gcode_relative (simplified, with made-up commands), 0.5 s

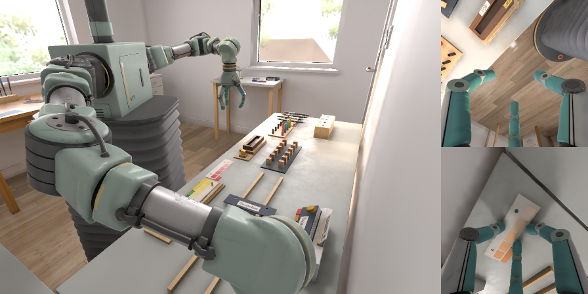R 501 -606 14, 1 0 -100, -95 31 -1, 38, tips 0 -26 146, 21 18 145, -20 18 145. L 405 281 170, 1 0 -100, -62 -78 0, 75, tips 0 46 146, 39 -23 146, -39 -23 146. Base. Camera 470 -782 460, -10 90 -43, 100 10 -3

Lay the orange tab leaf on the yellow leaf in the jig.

T1 G91 G1 X0.2 Y0.2 Z17.4 A0.0 B0.0 C0.0 S21.3
T2 G91 G1 X0.3 Y-0.9 Z0.1 A0.0 B0.0 C0.0 S74.6
